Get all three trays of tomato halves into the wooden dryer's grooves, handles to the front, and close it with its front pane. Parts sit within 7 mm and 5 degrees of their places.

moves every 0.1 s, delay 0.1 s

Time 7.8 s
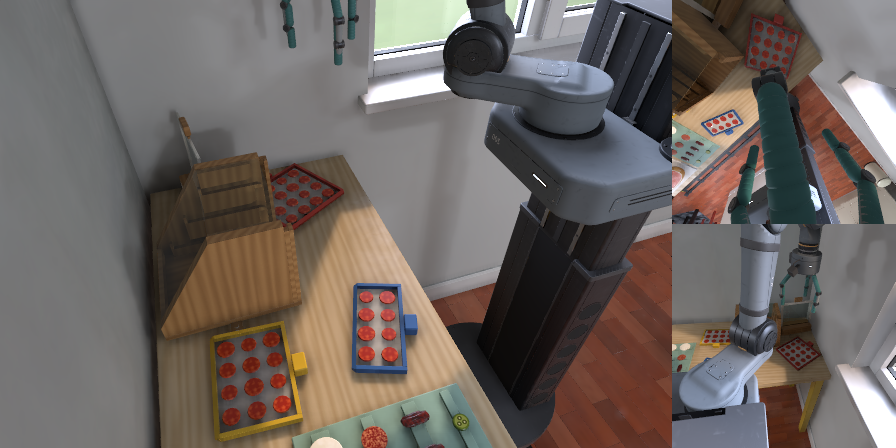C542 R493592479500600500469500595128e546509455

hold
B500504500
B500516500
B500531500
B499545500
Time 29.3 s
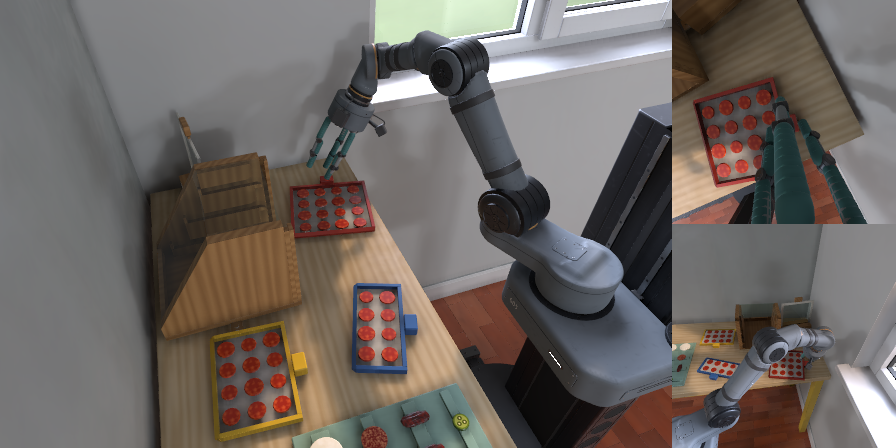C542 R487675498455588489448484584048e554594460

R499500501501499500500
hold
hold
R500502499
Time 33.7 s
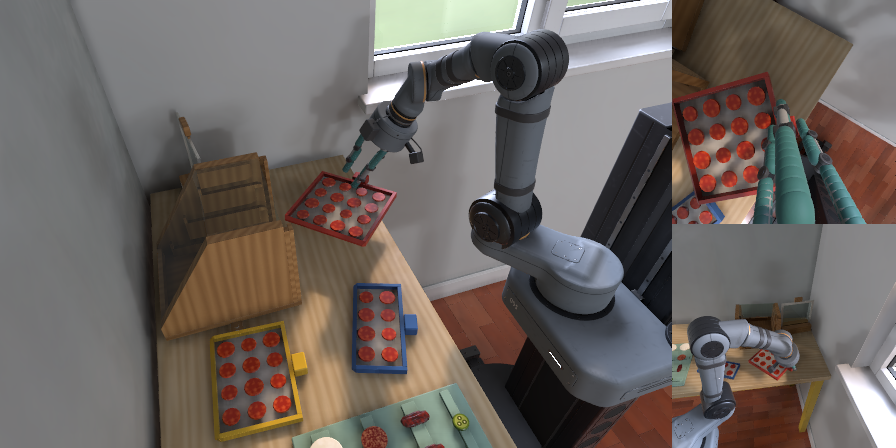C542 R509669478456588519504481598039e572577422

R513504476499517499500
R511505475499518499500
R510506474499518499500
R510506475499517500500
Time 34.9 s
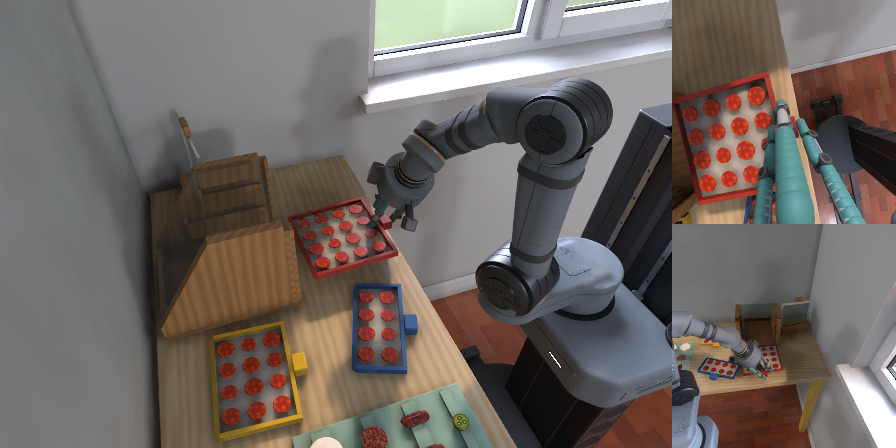C542 R521675448480589542568482571039e570577381

R495500497
hold
hold
R499499500499500502500
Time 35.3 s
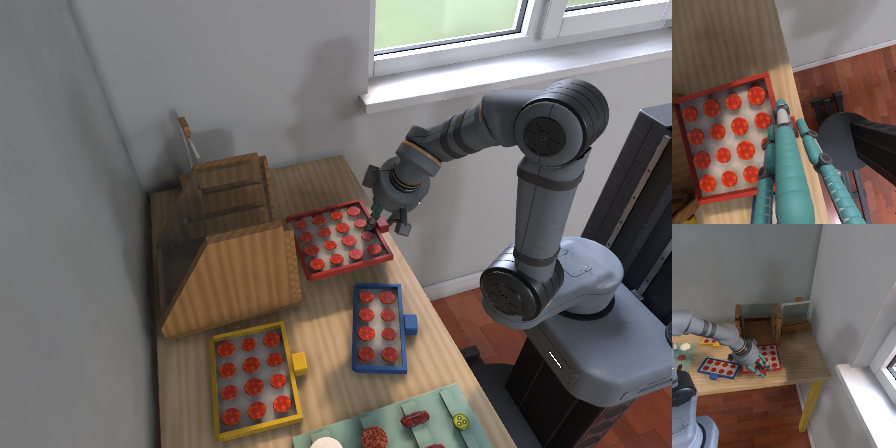C542 R519676447481588543570482569039e569577381

hold
hold
R499500499
R498501498
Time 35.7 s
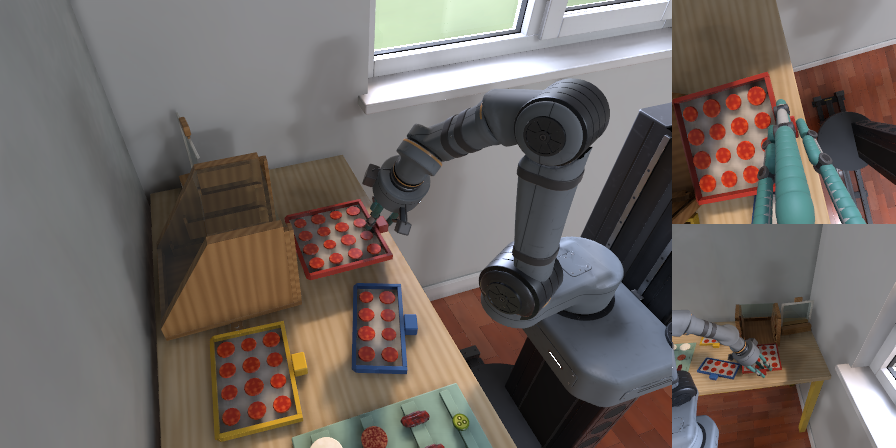C542 R519675447480589542570483569039e569577381

R494501497501500501500
R490500496
R485500495
R482500494
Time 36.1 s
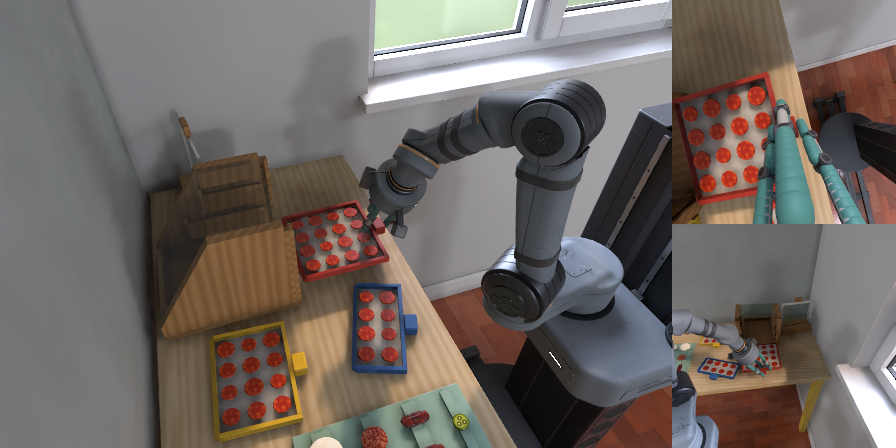C542 R517676446480588543571483569039e568578381

R478500493
R476500491
R472500490
R469500490
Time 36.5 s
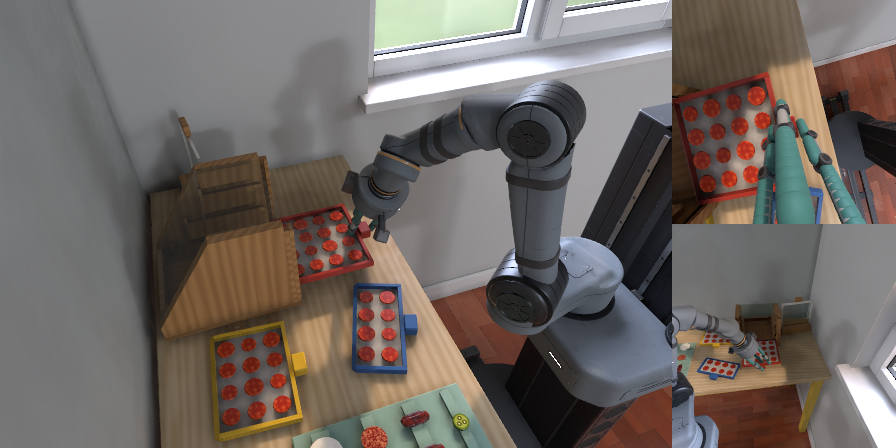C542 R508676443480588543571482569039e562579382

R467500489
R467500489
R468499489
R471499490
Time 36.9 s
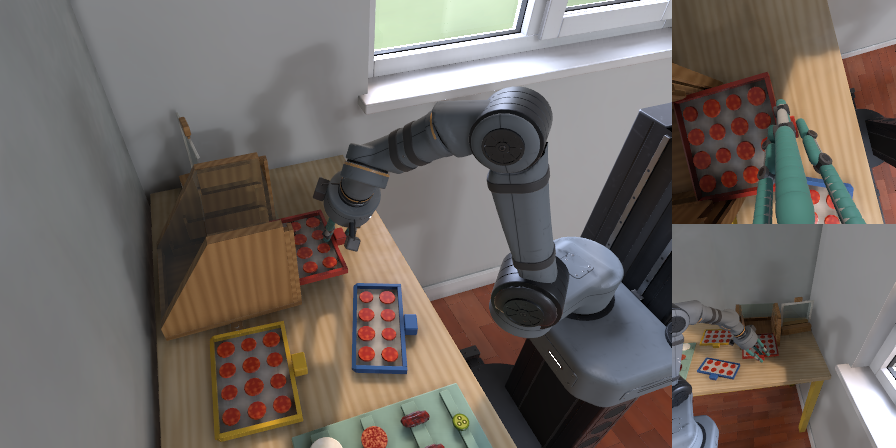C542 R494676438481588543571482568039e553582383

R478500493
R486500495500500501512
hold
R498500499
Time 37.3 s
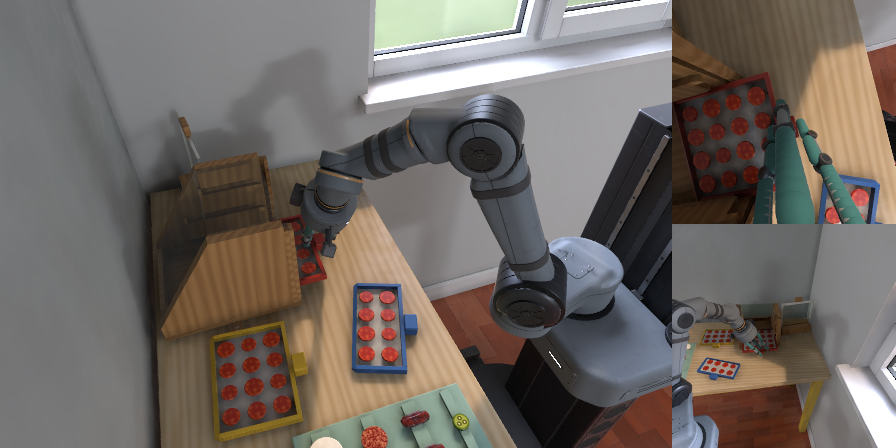C542 R484677435481588543571482568040e547584383

hold
hold
hold
R501497501499499500500
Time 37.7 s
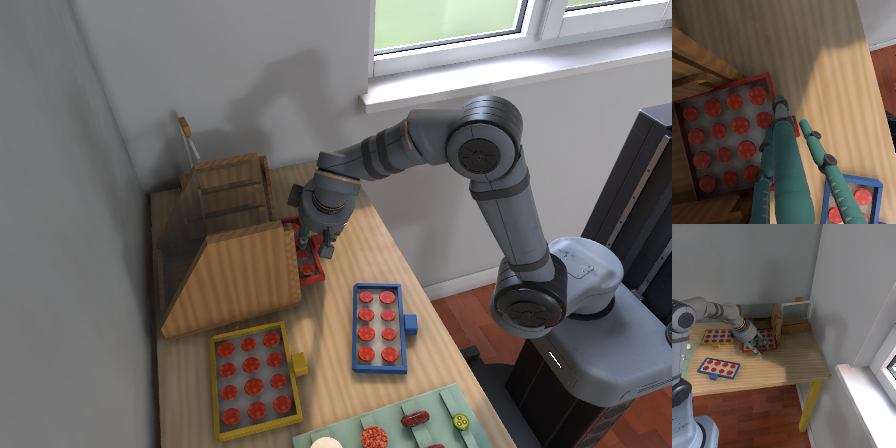C542 R483677435480588543571483568052e547584383

R502493501498499501500
R503489502496498502500
R505487503494498502460
R509491503491497503460
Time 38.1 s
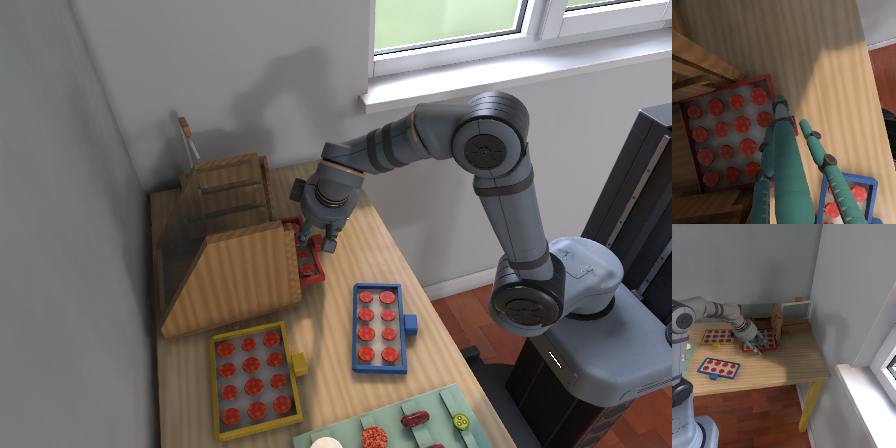C542 R484674435478589540570486570052e549583384

R512496503488497505460
R515500503486497506460
R517503503485496507461
R517505503484496507500
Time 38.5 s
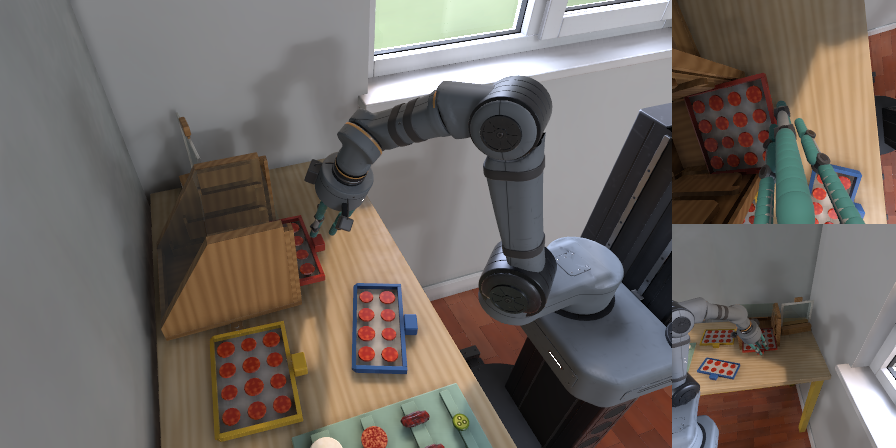C542 R489671436470592524567502574030e556579389

R516506503484496507500
R512509502484496507500
R507513500485496507500
R499515498487497506500
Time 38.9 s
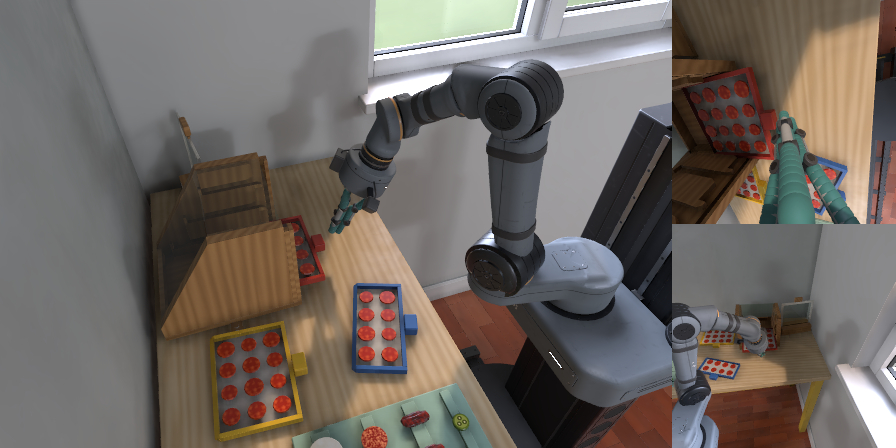C542 R496674438459591501561527574002e561578399

R490515497489498505500
R480511493493498503500
R471505491497499502500
R466502488
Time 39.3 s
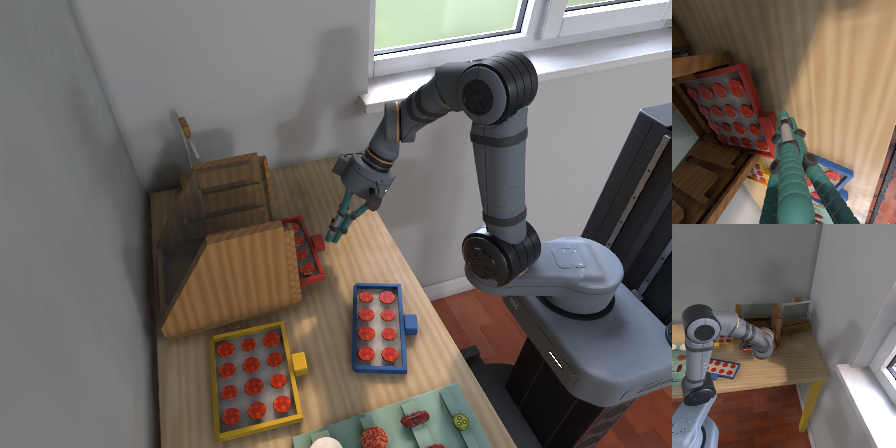C542 R492680437453587484556543571002e556580411

R464501487
R466500489
R468499490
R475500492
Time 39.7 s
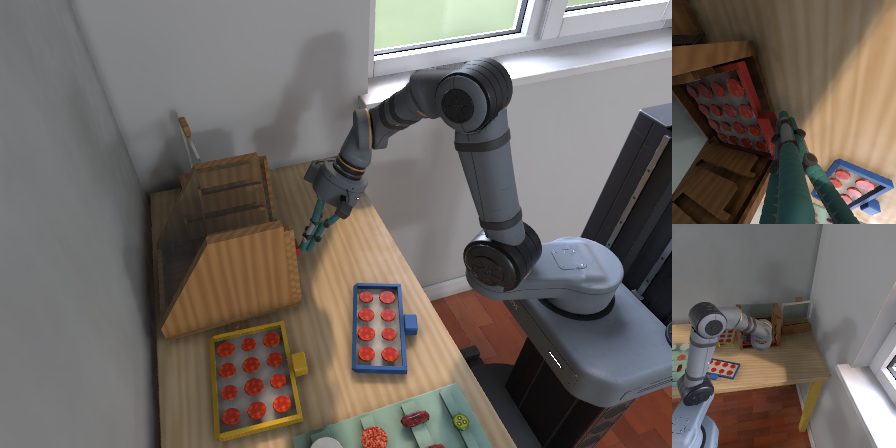C542 R477681431453587484556543571002e548583410

R482500494
R489499497
R494499498
R497500499
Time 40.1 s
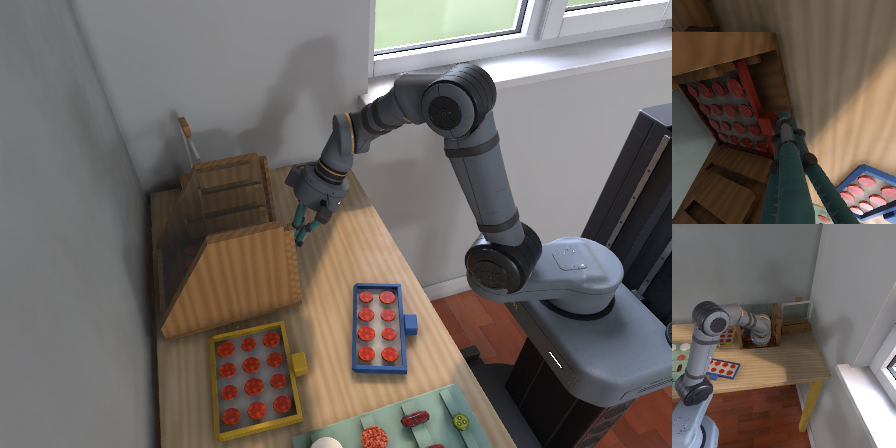C542 R469680429453587484556543571002e543585410

hold
hold
R503500501
R507499501501500500540
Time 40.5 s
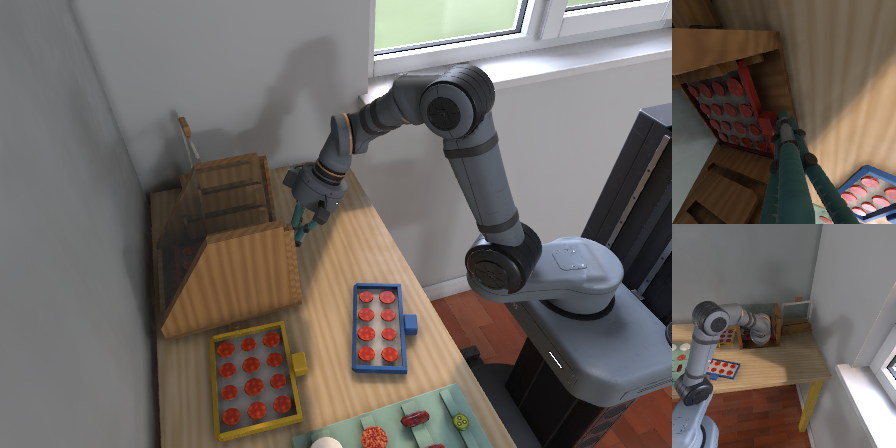C542 R468680428452586484555544571002e543585410

R514496498502501499540
R520494492503501498540
R525491484506502497538
R529489477508503496500
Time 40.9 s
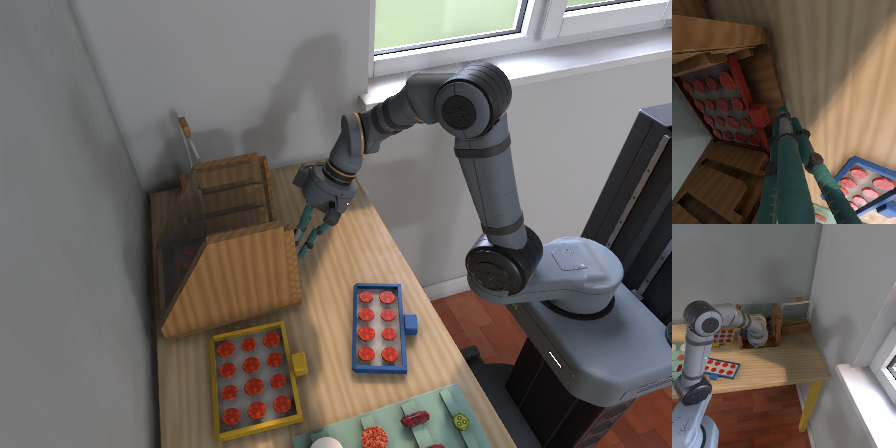C542 R475678427454588488557540572022e547583406

R532487469510504495500
R531487463512504494500
R524489460513504493500
R517492458513505493500
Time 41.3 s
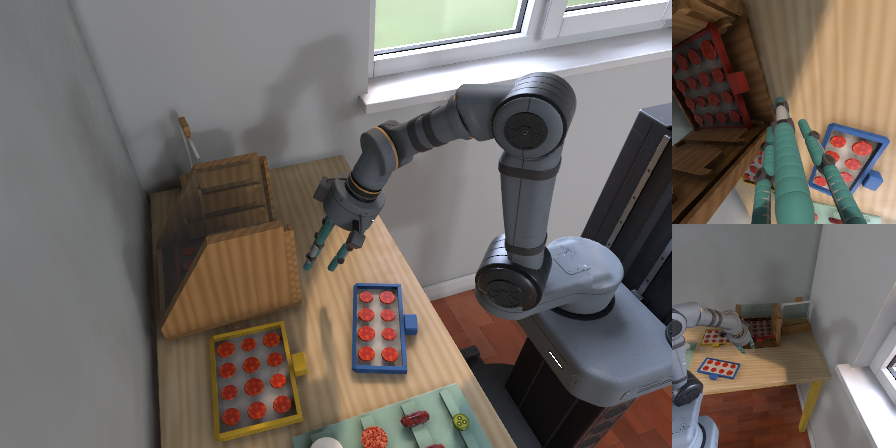C542 R488673412459591504563525573047e562578386

R506496457512505493500
R496500456512505494500
R486503455513505494500
R481505453513504495500
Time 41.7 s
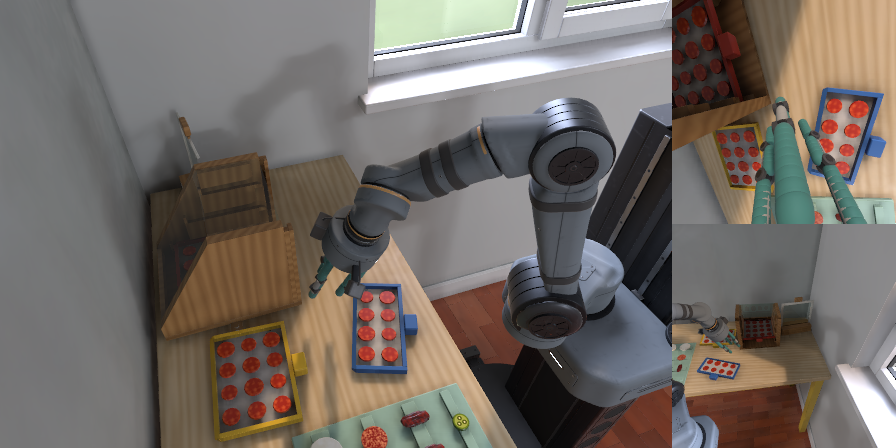C542 R490672393469592524570505571048e567578369

R479506454512504495500
R480506456511504496500
R483506462509503496500
R487505470508503497500
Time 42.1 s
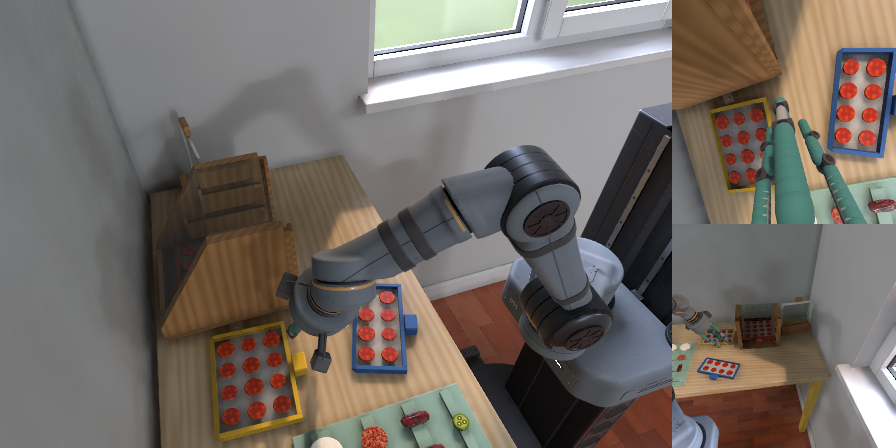C542 R481674373478588542574487566047e553585355

R491503480505502499500
R495501488502501499500
R499500495
R499500499500499500500
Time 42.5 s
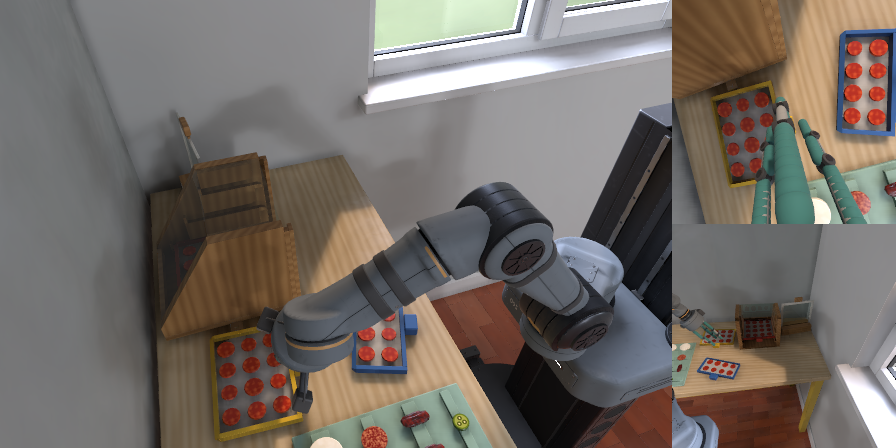C542 R478675365482586548575480563047e544592347

R500500501
hold
R500501500
R499502500
